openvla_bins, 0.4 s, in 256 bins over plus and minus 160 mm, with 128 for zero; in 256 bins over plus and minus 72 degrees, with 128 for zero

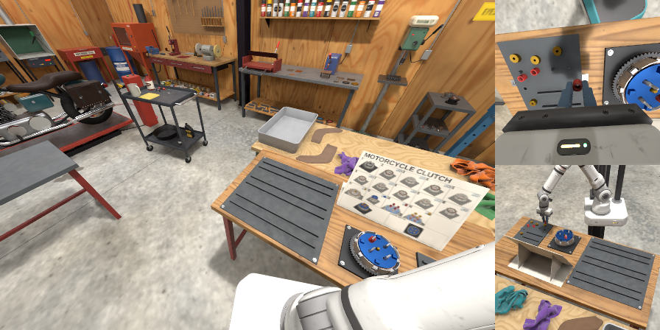R 628 382 505, 0 74 67, -85 -35 40, 18. Base. Camera 1584, 0 -74 -68

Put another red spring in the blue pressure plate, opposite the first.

76 86 146 128 128 128 0 128 128 128
